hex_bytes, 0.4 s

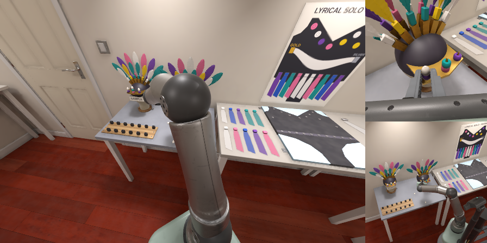R -20 383 658, 55 49 67, 77 1 -64, 15. Base. Head -27 40. Camera 612, 0 64 77, 100 0 0

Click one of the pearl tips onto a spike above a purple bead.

7D480181A800800800FFF800800800800800
